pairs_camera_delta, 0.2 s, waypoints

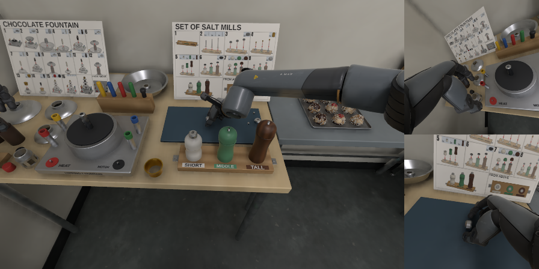R 30 -60 732, -43 54 73, 30 -68 67, 22, tips 17 19 123, 26 73 124, 6 44 74, -13 40 67. L -445 -45 426, -1 66 75, 46 67 -58, 56, tips 17 -10 124, 27 -83 125, 6 -83 124, -13 -40 66. Base. Head 0 49. Camera 1395, 0 -66 -75

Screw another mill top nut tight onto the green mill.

R: position x=+0 y=+0 z=+0 rotation rx=+0.1 ry=+0.0 rz=+0.0 grip=+2 thumb thumb_x=+0 thumb_y=-1 thumb_z=+0 index index_x=+0 index_y=+2 index_z=+0 middle middle_x=+0 middle_y=+0 middle_z=+1 ring ring_x=+0 ring_y=+0 ring_z=+1 | L: position x=+0 y=+0 z=+0 grip=+1 thumb thumb_x=+0 thumb_y=+0 thumb_z=+0 index index_x=+0 index_y=+1 index_z=+0 middle middle_x=+0 middle_y=-1 middle_z=+0 ring ring_x=+0 ring_y=+0 ring_z=-1 | base forward=+0 left=+0 turn_left=+0.0
